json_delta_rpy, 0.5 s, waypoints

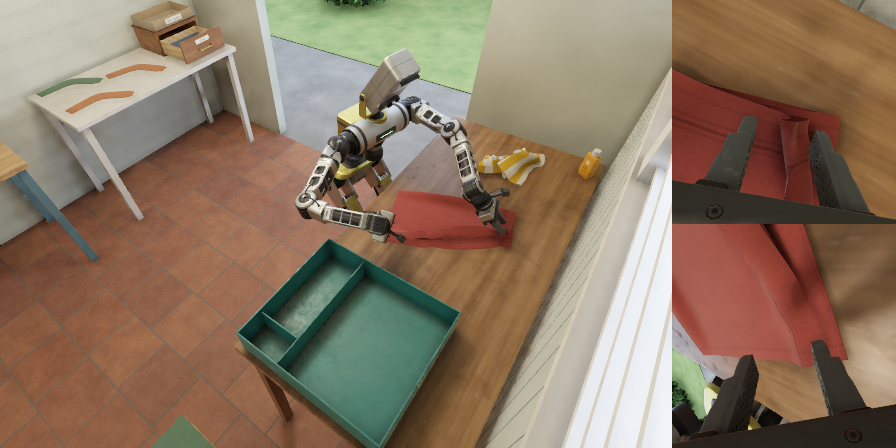R 410 -273 58, -24 60 -77, 29 -71 -64, 44. L 687 52 53, 58 34 -74, 50 -87 0, 44. Base. Camera 1065 -1017 1180, -54 40 -74, 64 76 -5

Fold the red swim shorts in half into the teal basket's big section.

{"right": {"position": {"x": 3.2, "y": -6.0, "z": 42.7}, "rotation": {"roll": 0.1, "pitch": 0.0, "yaw": 0.0}, "grip": 0.47}, "left": {"position": {"x": -12.5, "y": -6.4, "z": 50.0}, "rotation": {"roll": 0.0, "pitch": 0.1, "yaw": 0.1}, "grip": 0.47}}
